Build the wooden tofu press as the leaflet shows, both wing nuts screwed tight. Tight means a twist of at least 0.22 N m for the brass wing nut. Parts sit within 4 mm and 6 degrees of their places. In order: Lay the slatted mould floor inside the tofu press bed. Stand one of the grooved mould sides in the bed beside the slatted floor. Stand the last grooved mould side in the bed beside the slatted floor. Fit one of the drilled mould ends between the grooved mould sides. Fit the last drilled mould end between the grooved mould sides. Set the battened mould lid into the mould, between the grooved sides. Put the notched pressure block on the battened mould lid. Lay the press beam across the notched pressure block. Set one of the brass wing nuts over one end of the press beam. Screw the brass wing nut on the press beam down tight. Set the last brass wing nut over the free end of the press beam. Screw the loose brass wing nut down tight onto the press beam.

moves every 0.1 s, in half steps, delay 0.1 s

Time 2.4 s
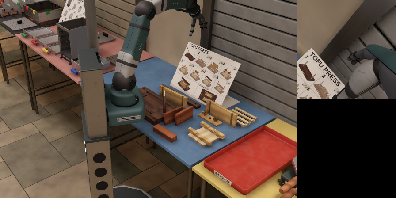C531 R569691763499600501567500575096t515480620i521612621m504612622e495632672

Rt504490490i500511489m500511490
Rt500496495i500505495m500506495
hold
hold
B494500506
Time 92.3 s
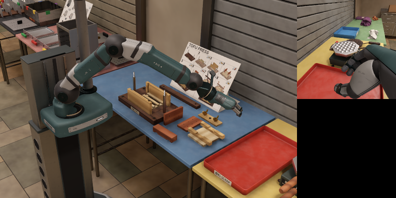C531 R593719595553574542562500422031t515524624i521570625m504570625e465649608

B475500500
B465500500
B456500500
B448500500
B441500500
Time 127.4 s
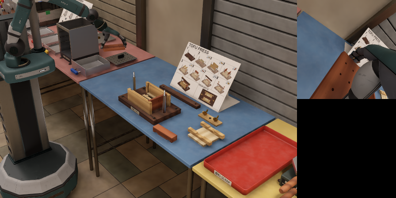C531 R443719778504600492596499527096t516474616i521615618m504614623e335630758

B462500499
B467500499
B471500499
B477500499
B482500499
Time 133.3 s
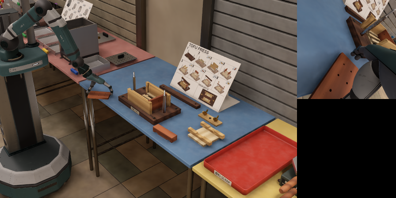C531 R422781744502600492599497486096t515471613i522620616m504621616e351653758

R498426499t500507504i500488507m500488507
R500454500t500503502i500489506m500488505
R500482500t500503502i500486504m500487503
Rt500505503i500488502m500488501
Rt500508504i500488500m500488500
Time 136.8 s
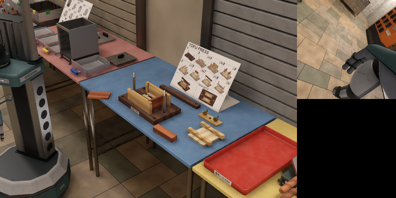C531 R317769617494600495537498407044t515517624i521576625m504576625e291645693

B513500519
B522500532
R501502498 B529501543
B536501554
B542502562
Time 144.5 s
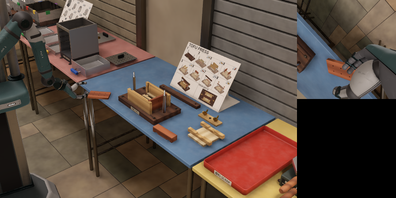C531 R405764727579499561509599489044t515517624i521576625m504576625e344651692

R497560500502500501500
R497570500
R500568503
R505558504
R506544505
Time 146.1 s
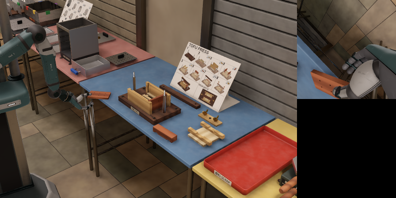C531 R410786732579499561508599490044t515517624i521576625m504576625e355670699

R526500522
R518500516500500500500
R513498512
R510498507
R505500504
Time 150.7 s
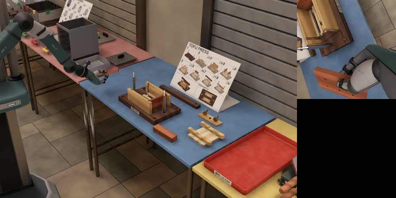C531 R436749744563507578535587464007t514534625i521555626m504555625e345650689

R537472500473482483500
R537470500473482483500
R537470500473482483500
R538472498473484483500
R537472500473482483500
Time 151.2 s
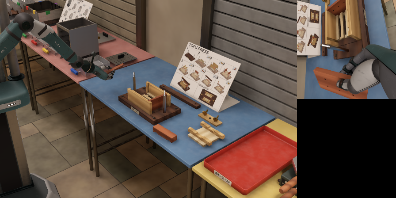C531 R445742744551519584554569452007t514534625i521555626m504555625e346651687

R537472500472482484500
R536470499472482484500
R537470497472484484500
R536470499472484484500
R537470500472482484500
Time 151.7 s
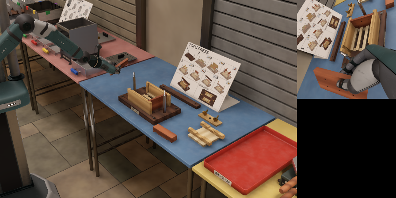C531 R454735744541534584570547447007t514534625i521555626m504555625e348652685

R536472499472482484500
R536472499472484484500
R536470499472484484500
R536470499472482484500
R536470499472482484500
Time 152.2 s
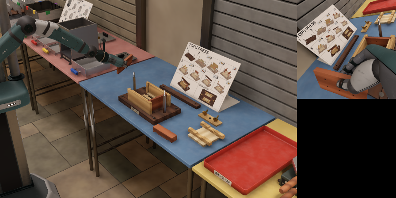C531 R464728744534550580583523450007t514534625i521555626m504555625e351654685

R536472499471482486500
R536472499472484487500
R537470497472484484500
R534472498473484486500
R528476498477486488500
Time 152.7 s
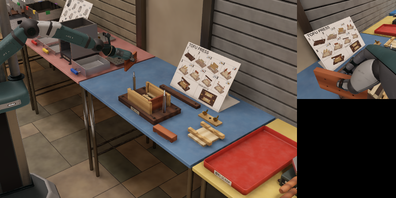C531 R472722743529564571591503460007t514534625i521555626m504555625e353657684

R521482498481488491500t504520493i500487495
R513490499489494495500
hold
hold
hold
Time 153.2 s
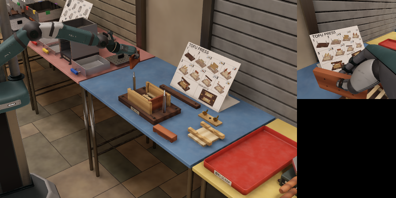C531 R477719743528572564594492468007t515534625i522555626m504555625e356660685

B499500497
B495500487
B490500471
R498498499 B485501455
R500498497 B482501443
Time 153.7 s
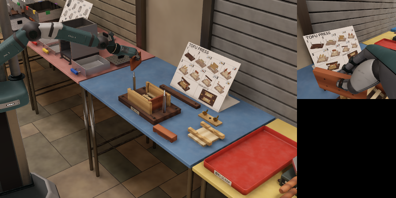C531 R480719732533572562592492461007t515534625i522555626m504555625e355660682

R501498496 B478501434
B476502429
B474502423
R498498499 B475502424
B476502428
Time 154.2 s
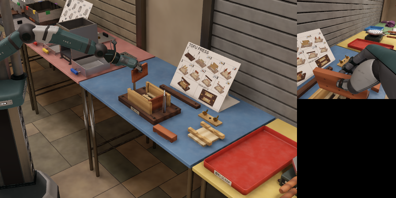C531 R484719695546572552580492441007t515534625i522555626m504555625e352660676

B478501436
B481501445
R499500502 B485501456
R500500500 B490501469
R500500500 B495500485
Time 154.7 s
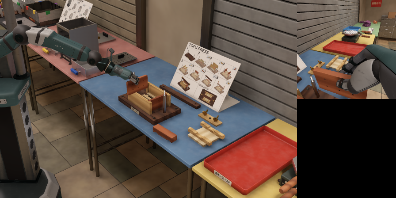C531 R481719661556572542566492425007t515534625i522555626m504555625e347660671

R499500504 B494500497
R500500503 B485500501
B472500501
B459500501
B448500501
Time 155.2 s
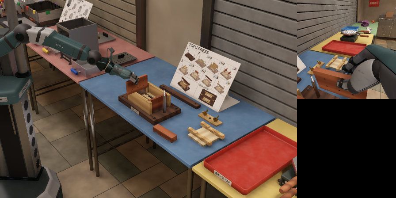C531 R481719671556572541566492425007t515534625i522555626m504555625e348660681

B440500500
B435500500
B433500500
B434500500
Rt504521493 B439500500
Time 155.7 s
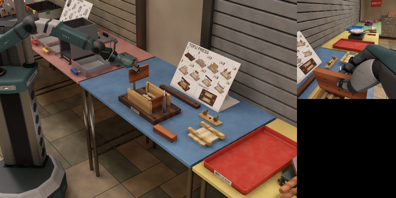C531 R483719701556572541566492425007t515534625i522555626m504555625e349660707

B446500500
B456500500
B466500500
B479500500
hold
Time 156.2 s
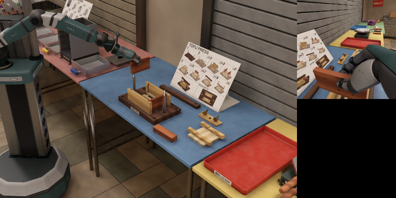C531 R484719725556572541566492425007t515534625i522555626m504555625e350660733

hold
hold
R499498502
hold
hold
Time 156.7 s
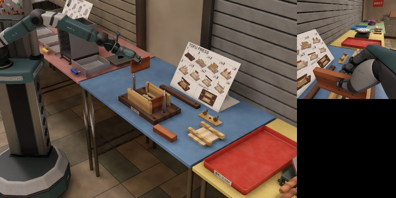C531 R484719725556572541566492425007t515534625i522555626m504555625e350660735

R500542497503502500500
R498586499506504502500
R500612497508504503500
R498602496506504502500
R497564498504504501500
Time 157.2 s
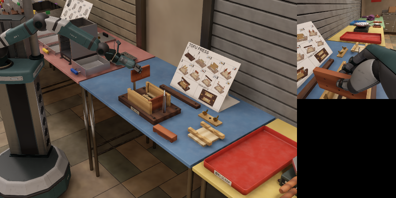C531 R484736725556571543564496423006t516534625i522555626m504555625e353665735

hold
R498500499
R498498499
hold
R499502502
R496506502
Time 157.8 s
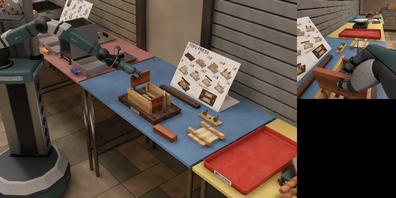C531 R484741724557570543563497422007t516534625i522555626m504555625e355669734

R497510500498498499500
R499510502
R499512502
R499512502
R498512499
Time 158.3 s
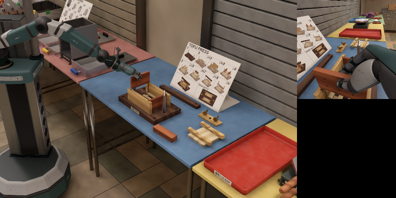C531 R483744725557570543563496423007t516534625i522555626m504555625e356670734

R498510499
R500510500
R500510500
R500512500
R498510499
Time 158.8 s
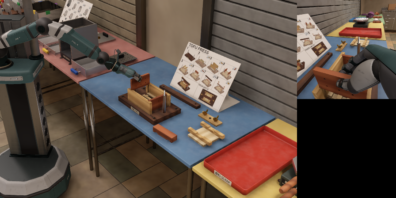C531 R483747725557570543563496423007t516534625i522555626m504555625e356672734

R497508500
hold
R500500500
Rt504521492i497486494m501493496
hold
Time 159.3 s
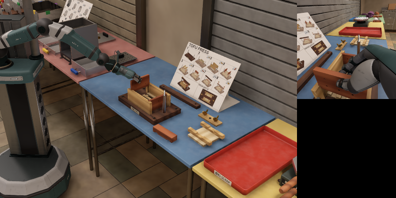C531 R483749725557570543563496423007t516534625i522555626m504555625e357672734

hold
hold
Ri501487495
R499498502
hold
hold
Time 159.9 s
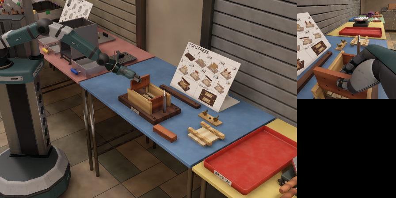C531 R483749725557570543563496423006t516534625i521555626m505555625e357672734

R500500500
hold
R500506500
R500514500
R499526502501500498500
R499534502
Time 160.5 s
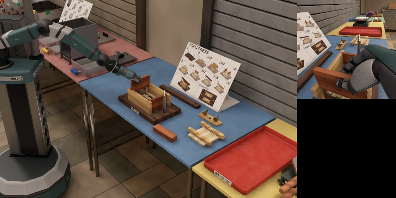C531 R483751725557570543563496423006t516534625i522555626m505555625e358674734

R499538502503502500500
R499536502
R499532502501500498500
R499530502
R500524500
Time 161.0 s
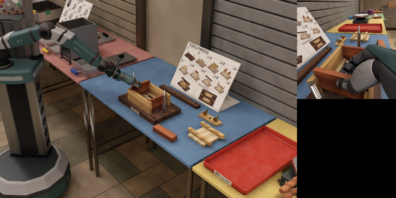C531 R483760725558569543563496422006t516534625i522555626m505555625e360679734

R501520498
R501514498
R500510500500500500500
R501506498
hold
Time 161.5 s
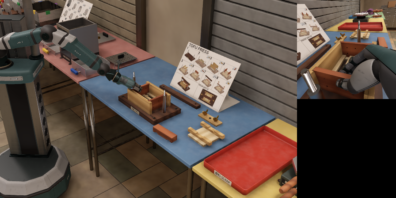C531 R483764725558569543563496422006t516534625i522555626m505555625e361682734

R502504501
hold
R500500500
hold
hold
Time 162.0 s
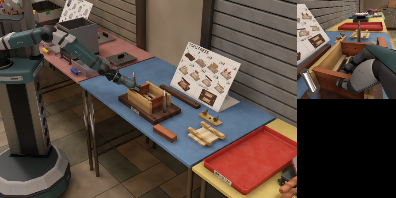C531 R483764725558569543563496422006t517534625i522555626m505555625e361682734

hold
Rt502519493m500494497
Rt501509497i499494498m500497499
Rt500499500i500501500m500501500
Rt500498500i500503500m500502500
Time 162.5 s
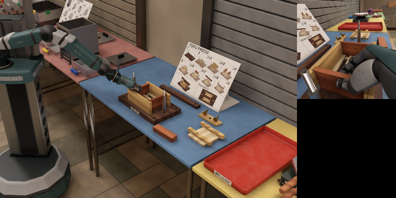C531 R483764725558569543563496422007t516533625i522555626m505555625e361682734

Rt500496500i500505500m500504500
Rt500492500i500512499m500510500
Ri499510499
Rt499498500i499506500
Ri499501500m499502500
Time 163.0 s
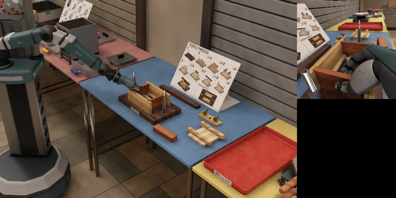C531 R484764725558569543563496422024t516526625i522566625m505564625e361682734

hold
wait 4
R501500498
hold
hold
hold
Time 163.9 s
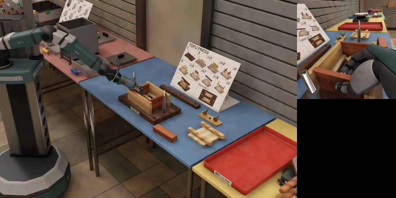C531 R484764725558569543563496422025t515527625i521567625m504566625e361682734

R497484500
R497464500
R499440502
R499426502
R493420500498498503500
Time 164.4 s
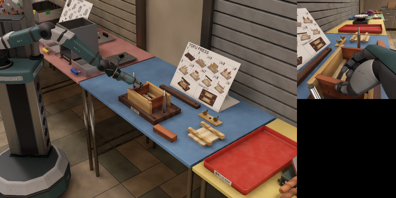C531 R484755725558569543563496422025t515527625i521567625m504566625e359678734

R483422500495496504500t500495500i500505500m500506500
R463428500489492509500t500483500i500517500m500518500
R446436500482488511500t500472500i500528500m500527501
R431450499479486515500t500467498i500535498m500533500
R426462500479484515500t500468493i500533492m500534494
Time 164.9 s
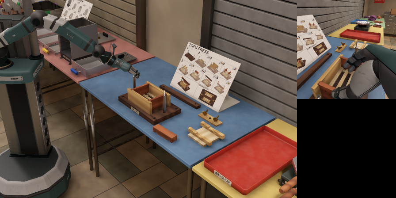C531 R473736725549578539569492428077t515502625i521595626m504593626e348658735

R426468500478484516500i500521492
R427470501478482516500t500486494
R439474502482484514500
R454480501487488511500
R476490500492494507500
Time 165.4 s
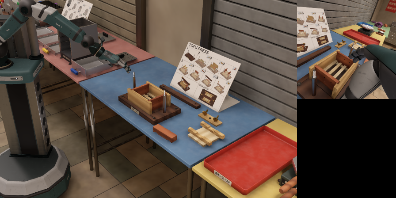C531 R456730725536588531578490438096t515478618i521615618m504616620e338646736

R492496501
R499500502
hold
hold
B505500506
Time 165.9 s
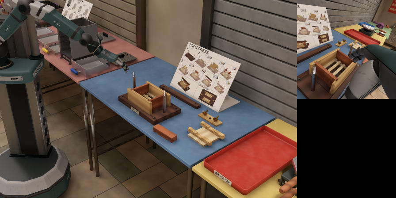C531 R454729725533590530580491440096t515478618i521616618m504616620e336644736

B514500516
B525501528
R500500497 B535501539
R500500500500500500500 B544502549
R500500503 B552503558
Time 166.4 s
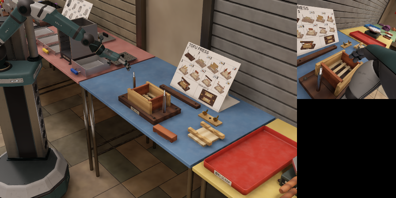C531 R457729729530590532584491447096t515478618i521616618m504616620e337644731

B559504567
B565504571
R500500500500500500500 B569505575
B571505578
B572505580
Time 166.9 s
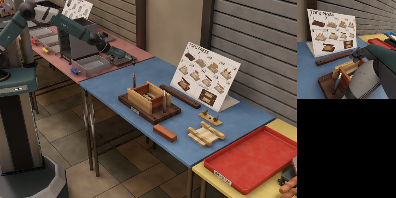C531 R461729742521589539595491471096t515478618i521616618m504616620e345644715

B571505579
B569505577
B565505573
B559504565
B553503558
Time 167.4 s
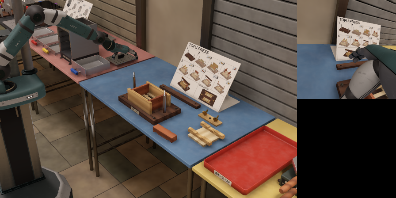C531 R462729758508589544600491500096t515478618i521616618m504616620e361644696

R500500500 B545503549
B536502540
B526502527
R499500502 B516501515
R500500497
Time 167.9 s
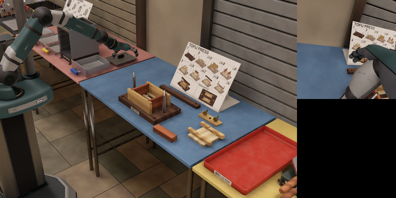C531 R462729765503590544599491513096t515478618i521616618m504616620e368644691

B504501502
B508501503
B516501505
B522501503
B528501502
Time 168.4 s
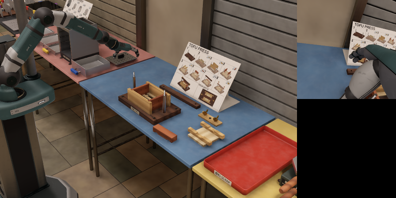C531 R464729763502590544599490514096t515478618i521616618m504616620e371644688

B534501501
B539501501
B545501502
B550500502
B554500503
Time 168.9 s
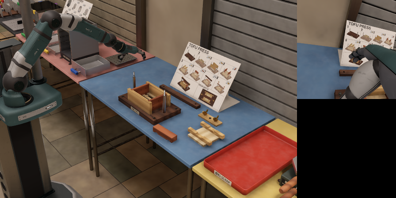C531 R476729751501590544598490517096t515478618i521616618m504616620e387644672

B558500504
B562500506
B567500506
B569500508
B572500509
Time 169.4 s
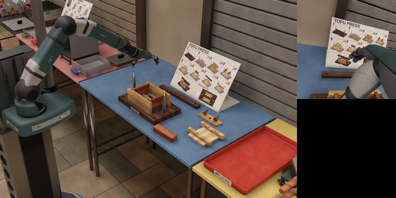C531 R494729733500590544598490519096t515478618i521616618m504616620e404644655

B573500509
B576500510
B577500511
B578500512
B577500513
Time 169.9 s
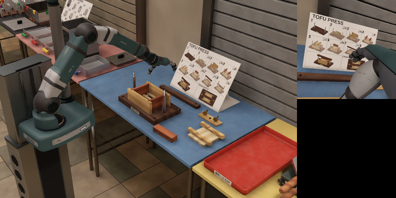C531 R519729712498590544597491523096t515478618i521616618m504616620e431644631

B577501513
B577501513
B576501511
B574500510
B572500511
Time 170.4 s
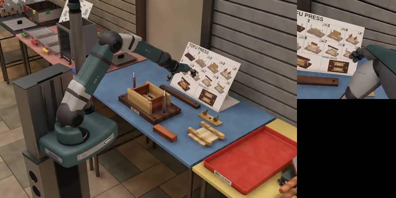C531 R544729691496590544596491527096t515478618i521616618m504616620e459644607

B569501512
B565501512
B561500509
B557500507
B554500509
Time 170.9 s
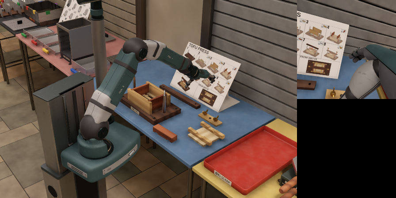C531 R568729673495590544595491530096t515478618i521616618m504616620e490644583

B549500509
B544500507
B538500506
B533500506
B527500505
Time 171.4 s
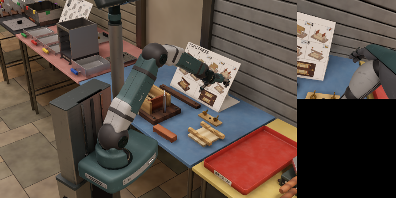C531 R581729664494590544594491533096t515478618i521616618m504616620e504644573

B520500504
B514500502
B508500501
hold
hold
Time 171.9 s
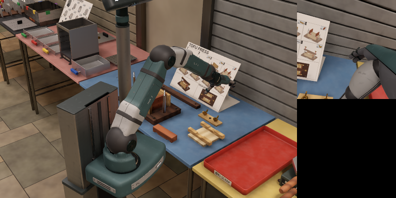C531 R587729660493590544594491533096t515478618i521616618m504616620e512644567

hold
R491518489496496499500
R483540475490492497500
R473562463485486494500
R466574455480484493500
